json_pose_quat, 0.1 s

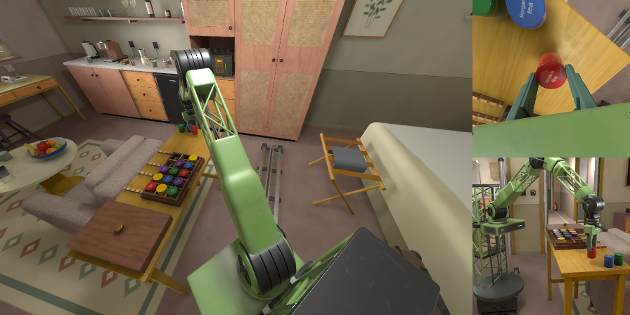R 1013 -185 80, 1 0 -100, -8 -100 0, 49. Base. Camera 7 147 754, 58 -42 -70, -59 -81 0
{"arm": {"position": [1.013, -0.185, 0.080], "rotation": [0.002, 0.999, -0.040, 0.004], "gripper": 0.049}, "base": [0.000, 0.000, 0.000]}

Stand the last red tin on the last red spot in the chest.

{"arm": {"position": [0.973, -0.154, 0.095], "rotation": [0.002, 0.999, -0.040, 0.002], "gripper": 0.039}}
